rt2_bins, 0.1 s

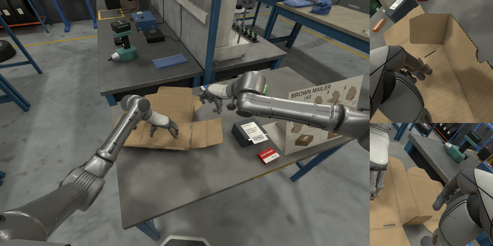R 668 -70 188, 14 11 -98, 62 76 17, 29, tips 15 19 122, 16 82 124, 7 47 80, -11 44 72. L 613 140 32, 0 0 -100, -10 99 0, 104, tips 9 10 133, 25 -112 135, 7 -112 135, -11 -113 131. Base. Head 3 49. Camera 133 4 698, 65 4 -76, 6 -100 0

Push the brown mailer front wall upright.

0 128 128 128 128 128 128 185 128 128 128 128 128 128 128 128 128 128 128 128 120 127 127 128 128 128 0 128 128 128 128 128 128 128 128 128 128 128 128 128 128 128 128 128
